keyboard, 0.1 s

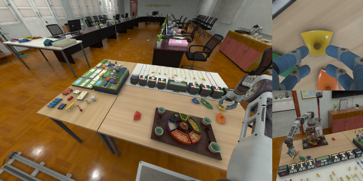R 754 615 484, 0 100 -1, 67 0 -74, 27, tips 18 -22 147, 18 21 147, -18 21 147, -18 -21 147. Base. Head 15 42. Camera 674, 0 67 74, 100 0 0

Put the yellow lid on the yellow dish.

> f7
